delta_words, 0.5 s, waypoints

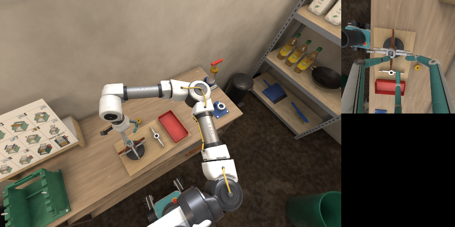R -226 802 294, 0 100 0, -18 0 98, 51, tips 0 -32 199, 28 16 200, -28 16 199. Camera 1002, 0 88 47, 100 0 0

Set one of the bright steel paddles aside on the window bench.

R up 1 near 35 cw 6 open 1t500500500i500500500m501500500
